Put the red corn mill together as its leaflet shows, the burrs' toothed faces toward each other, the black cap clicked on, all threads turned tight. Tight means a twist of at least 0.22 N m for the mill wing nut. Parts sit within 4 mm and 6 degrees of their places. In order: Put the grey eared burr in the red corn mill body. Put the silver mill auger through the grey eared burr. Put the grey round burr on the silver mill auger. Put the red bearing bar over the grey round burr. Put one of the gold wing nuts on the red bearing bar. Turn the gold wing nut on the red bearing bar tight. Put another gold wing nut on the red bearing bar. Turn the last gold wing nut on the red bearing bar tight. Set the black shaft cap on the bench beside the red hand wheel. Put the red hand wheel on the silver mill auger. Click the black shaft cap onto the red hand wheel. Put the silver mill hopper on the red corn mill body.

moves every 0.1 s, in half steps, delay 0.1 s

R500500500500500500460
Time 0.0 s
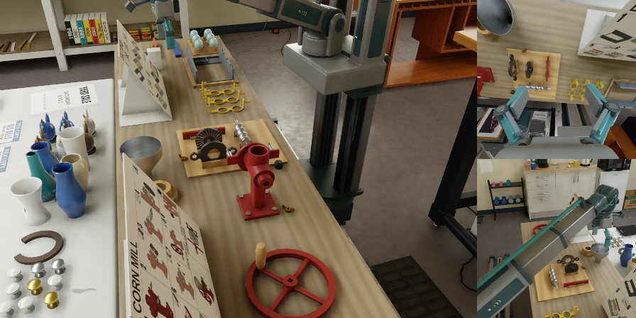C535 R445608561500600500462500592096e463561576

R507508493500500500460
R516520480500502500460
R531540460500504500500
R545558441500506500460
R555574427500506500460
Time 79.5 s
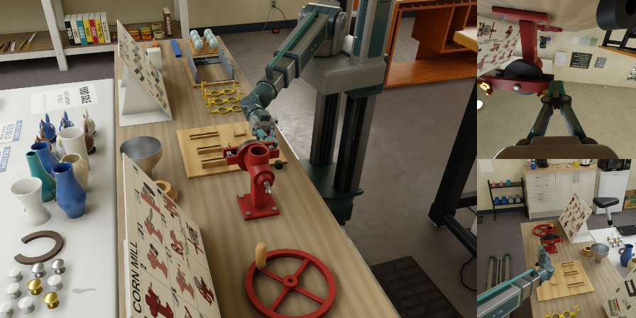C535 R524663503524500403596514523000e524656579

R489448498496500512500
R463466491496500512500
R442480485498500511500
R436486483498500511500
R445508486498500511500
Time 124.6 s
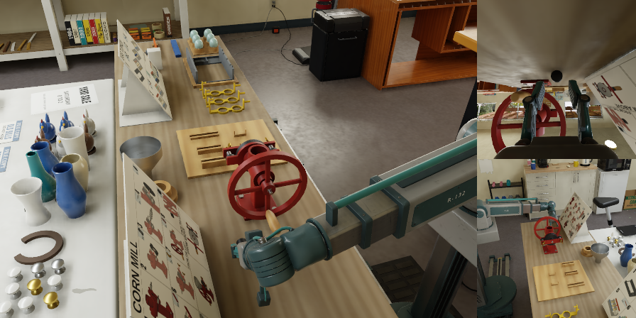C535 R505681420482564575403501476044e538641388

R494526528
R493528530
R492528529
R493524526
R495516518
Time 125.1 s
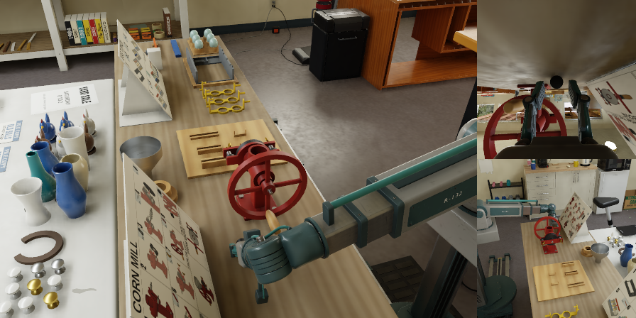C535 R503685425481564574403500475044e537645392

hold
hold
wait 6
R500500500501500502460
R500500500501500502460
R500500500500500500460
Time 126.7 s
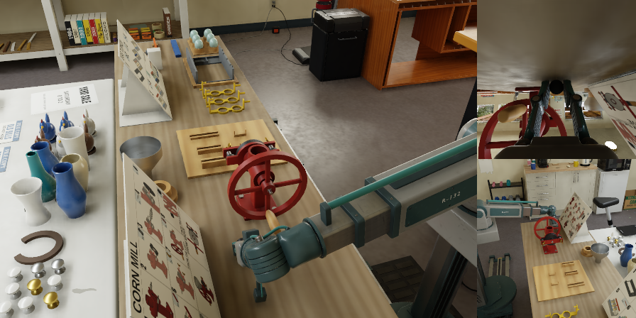C535 R503687427481564574403500475025e537646394

R502490495
R505472487
R517444480502500495500
R538418481505500487500
R558400491508500476500
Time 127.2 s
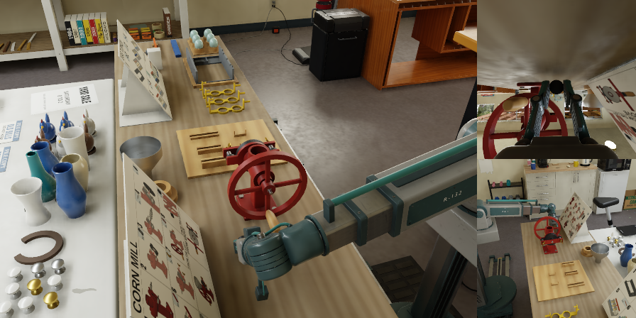C535 R504682425481564574403501475025e537643393

R576392505513500467500
R581396520513500463500
R576408536513500463500
R555430549512502470500
R531456554508502480500
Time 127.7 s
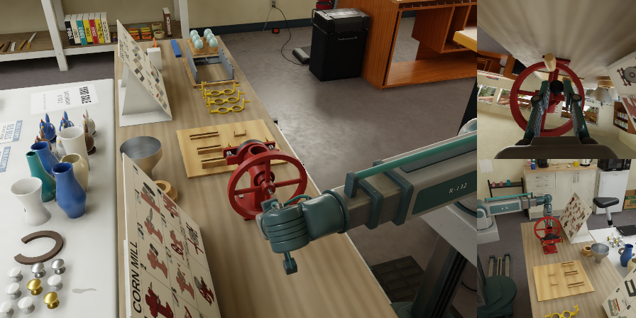C535 R519661427495562579406524475025e544627392

R511478546505502488500
R501492529
hold
R499500503
hold
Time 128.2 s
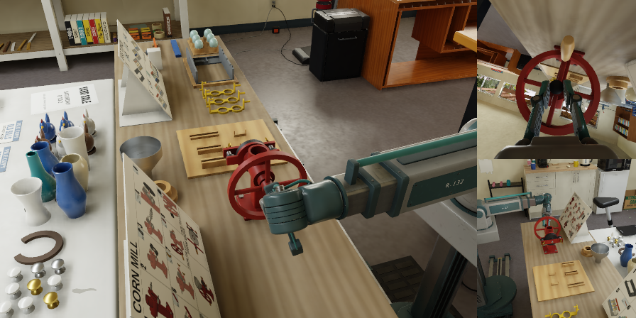C535 R521657434500559581408531477025e545624398

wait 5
R497498508499500503500
R494498514498500505500
R494498519
R494500519
R495500518
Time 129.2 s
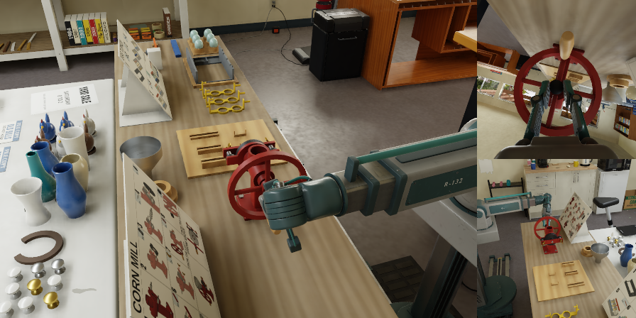C535 R520657436499560580407529477025e545624400

R495500516
R497500513
hold
R499500503
hold
hold
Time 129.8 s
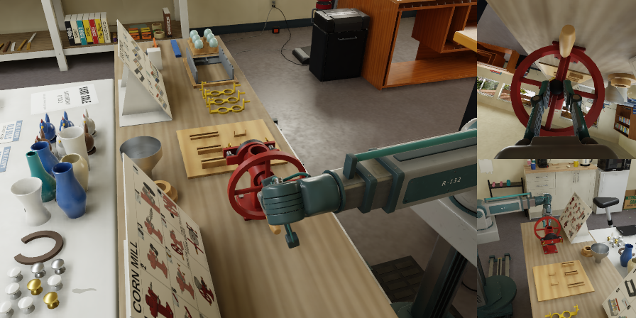C535 R520657439498560580407529476025e544624402

hold
R499500507
R496500515
R494500521
R494500523
hold
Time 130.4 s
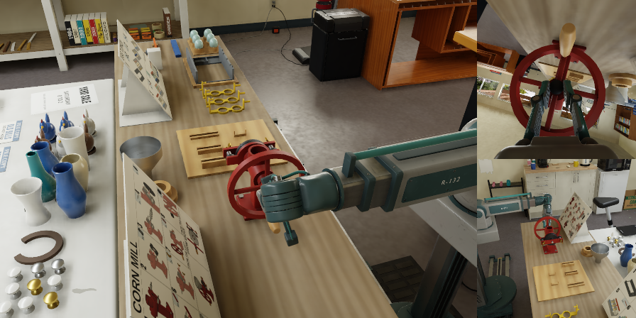C535 R519657440499560580407529476025e544623403

hold
hold
R497500508
R498498501
R500498496
R502496490
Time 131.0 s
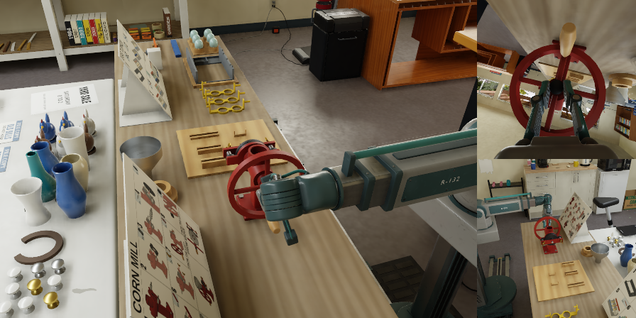C535 R519657441499561580407529476025e544623404

R502496490501500502500
hold
hold
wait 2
R500496496500500500514
hold
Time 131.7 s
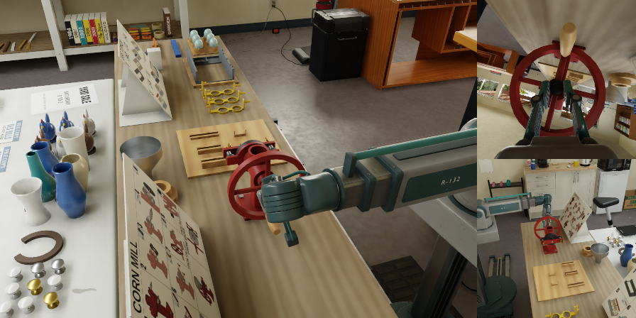C535 R520657440498560580407528476025e544623403

hold
hold
hold
hold
R501494493
R499482476
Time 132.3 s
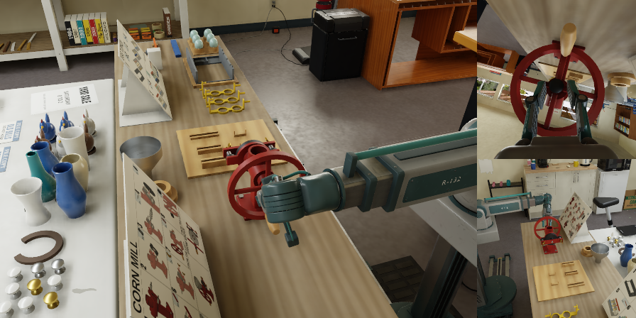C535 R520657439498560580407528476039e544623402

R487466460497498499500
R464452449495496498500
R432446453489494496500
R405446464484492495500
R383452484479490494500
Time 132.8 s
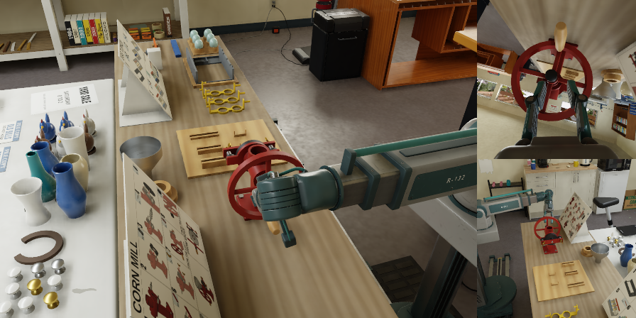C535 R515650432497562578408529474039e540616397

R373458500477490494500
R369468520475488494500
R373480540473488495500
R378492560474486497500
R387502573474486497500
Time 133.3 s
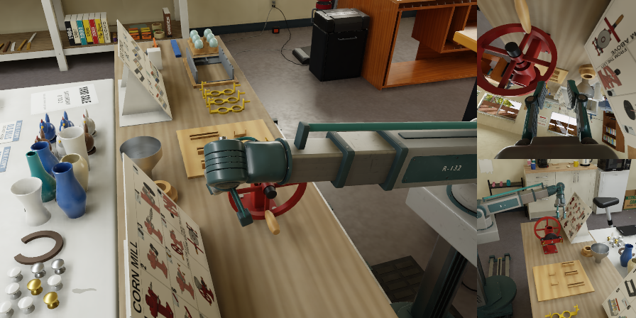C535 R490642432495574567411527463039e516604401

R391508582475486499500
R397512589475486499500
R397514591475486499500
R400518591475486499500
R399520590478486500500
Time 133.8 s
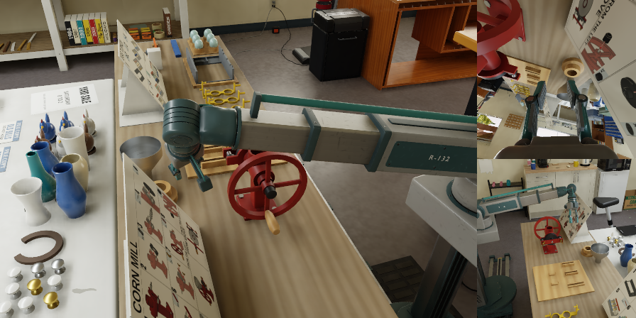C535 R467643449491585551416521450039e497599422

R397522591478488500500
R397522589478488500500
R396524587478488500500
R397526584478486500500
R397526584478486500500
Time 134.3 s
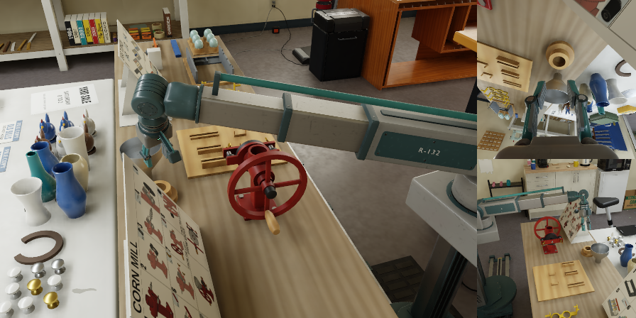C535 R446648467488593535421513440039e478599446

R398526583478486500500
R402524582478488500500
R413520572480490501500
R432516556485492501500
R454512538
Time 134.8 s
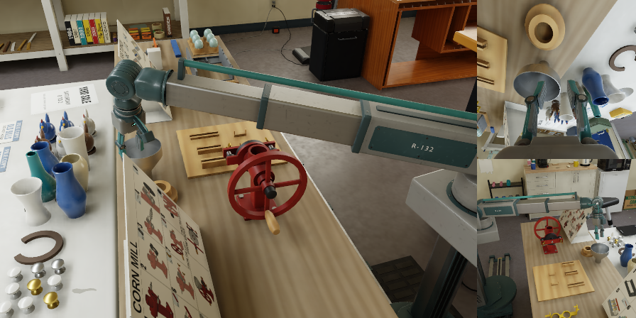C535 R426653484486597519427503432039e458601469

hold
R490502507498498501500
R498500501
hold
hold
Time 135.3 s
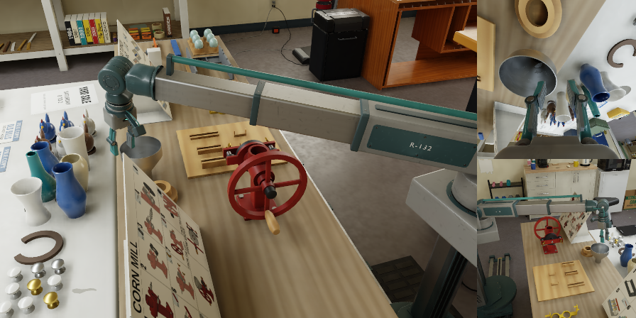C535 R420654489485598515429500430039e453602476

hold
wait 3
R497514504500500500491
R496528506
R494544510
R491548509500502500500
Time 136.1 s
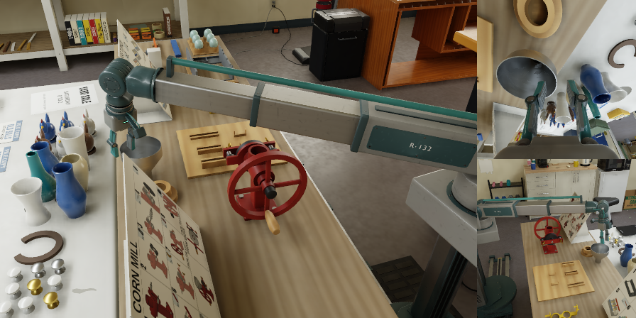C535 R420657489485598515429500430035e453603476

R493546508
R493540508
R496528506
hold
R500504500
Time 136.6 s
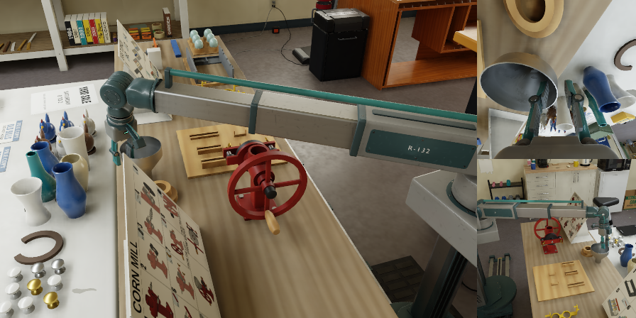C535 R418665491485598515428500430030e451611478

hold
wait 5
R500500500502500499470
hold
hold
hold
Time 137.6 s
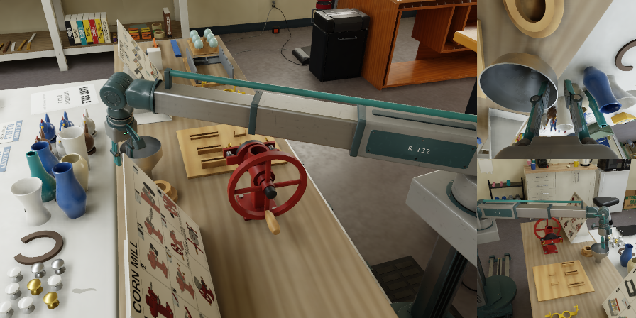C535 R418665491486598515428500430021e451612477

hold
hold
hold
hold
R500488500
R500468500
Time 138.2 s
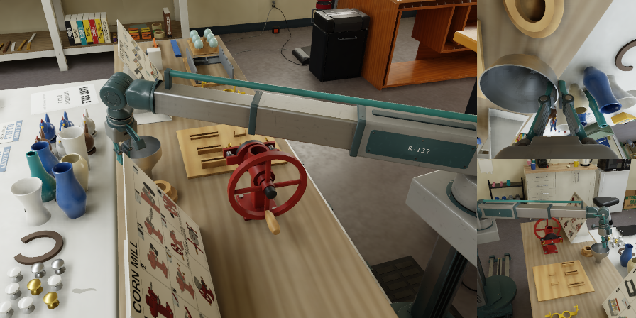C535 R418666491486598515428500430005e451612477

R505440497
R517416494500498500500
R539404485500496500500
R567404474500494500500
R590410465500492500500
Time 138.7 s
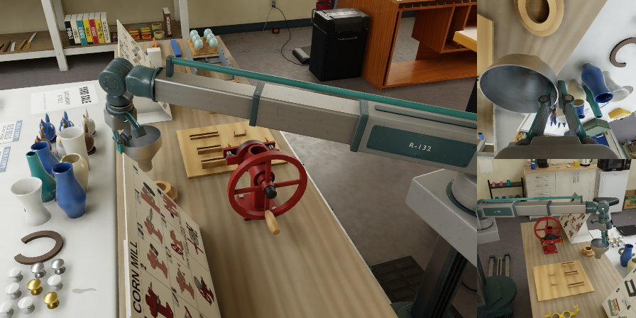C535 R421654490485598515429500430005e453601477

R604420458500492500500
R612428456500490500500
R616434454500490500500
R616436454501490497500
R618438453501490497500
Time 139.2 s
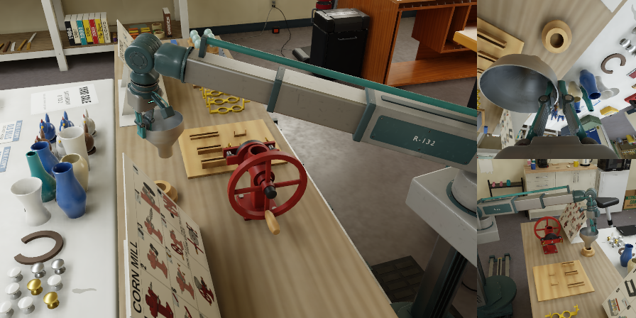C535 R439639483484598514433499426005e474587469

R616440454501490497500
R618442453500490500500
R618440453500490500500
R618442453500490500500
R618442453499490498500
